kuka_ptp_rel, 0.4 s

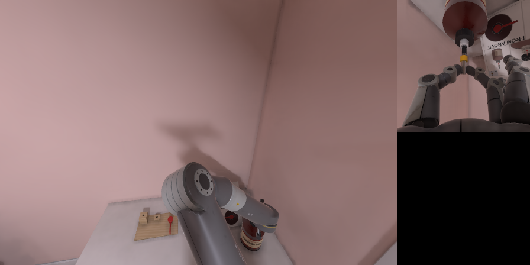R joints -48 44 -74 141 -40 -42 -1, 550 -176 269, 61 -27 -74, 41 91 0, 5, tips 0 -15 175, 30 96 176, 0 13 177, -30 98 175. Torso joints 873. Base. Camera 33 156 979, 92 0 -39, 0 -100 0

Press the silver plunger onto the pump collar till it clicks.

PTP_REL {A1 1.19, A2 1.59, A3 1.55, A4 0.18, A5 3.48, A6 -1.93, A7 -1.03}
GRIP(0.0)
